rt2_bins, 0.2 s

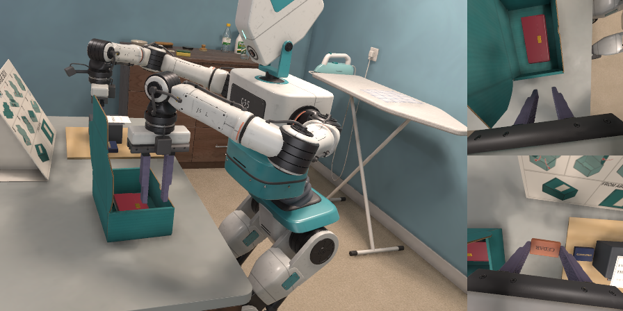R 520 -231 123, 0 -1 -100, -21 -98 1, 74. L 490 223 137, 0 0 -100, -100 7 0, 36. Base. Camera 816 1096 625, -48 -80 -37, -88 46 14

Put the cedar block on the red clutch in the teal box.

0 125 167 128 128 129 134 120 128 128 128 128 128 128 183 128 128 128
